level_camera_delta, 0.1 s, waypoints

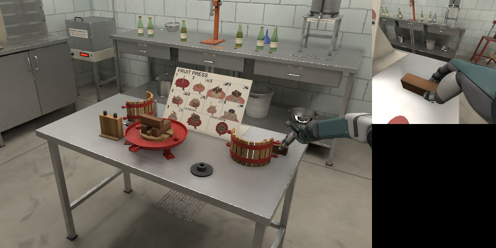R 428 679 1173, -49 82 30, 51 0 86, 27, tips 15 23 125, 21 65 126, 4 65 126. Base. Camera 716, 0 44 90, 100 -1 0

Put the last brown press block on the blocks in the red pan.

R500499501500499500482t502529491i499482494m500493497 B500500500
